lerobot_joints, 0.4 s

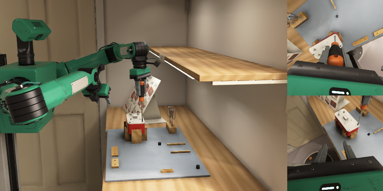R joints 106 64 -92 138 -76 43 1, 419 -96 252, 20 74 -64, 96 -27 -1, 46. L joints 109 19 -91 88 -74 95 -146, 590 24 265, 3 1 -100, -58 -82 -2, 32. Torso joints 607. Base. Camera 595 -1499 577, 0 98 -21, 100 -1 -1
{"right_j1.pos": 106.3, "right_j2.pos": 63.7, "right_j3.pos": -91.6, "right_j4.pos": 138.2, "right_j5.pos": -75.9, "right_j6.pos": 43.3, "right_j7.pos": 0.9, "right_grip.pos": 42, "left_j1.pos": 108.8, "left_j2.pos": 19.2, "left_j3.pos": -90.8, "left_j4.pos": 88.3, "left_j5.pos": -74.3, "left_j6.pos": 95.4, "left_j7.pos": -145.6, "left_grip.pos": 30, "t1.pos": 607.3, "forward.pos": 0.0, "left.pos": 0.0, "turn_left.pos": 0.0}

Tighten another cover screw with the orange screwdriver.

{"right_j1.pos": 106.3, "right_j2.pos": 63.7, "right_j3.pos": -91.6, "right_j4.pos": 138.3, "right_j5.pos": -76.0, "right_j6.pos": 43.3, "right_j7.pos": 0.9, "right_grip.pos": 42, "left_j1.pos": 111.0, "left_j2.pos": 19.1, "left_j3.pos": -93.0, "left_j4.pos": 87.8, "left_j5.pos": -72.2, "left_j6.pos": 94.0, "left_j7.pos": -112.3, "left_grip.pos": 21, "t1.pos": 607.6, "forward.pos": 0.0, "left.pos": 0.0, "turn_left.pos": 0.0}
